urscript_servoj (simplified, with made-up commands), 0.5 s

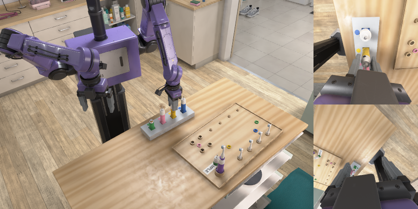R joints 152 28 46 94 109 104 -137, 475 -159 366, 0 0 -100, -57 -82 0, 94. L joints 160 -4 2 137 14 -27 90, 357 233 110, 0 0 -100, 100 -6 0, 33. Torso joints 786. Base. Camera 1244 -270 1004, -69 32 -65, 46 89 -5
right: servoj([2.6594, 0.4967, 0.7950, 1.6366, 1.8940, 1.8133, -2.3868])
right: rq_move(0)
left: servoj([2.7931, -0.0661, 0.0324, 2.3840, 0.2475, -0.4751, 1.5659])
left: rq_move(166)
set_torso([0.786])
set_base([0.000, 0.000, 0.0000])

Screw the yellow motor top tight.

left: servoj([2.8014, -0.2106, -0.0003, 2.3893, 0.6014, -0.5118, 2.1316])
set_base([0.000, 0.000, 0.0001])
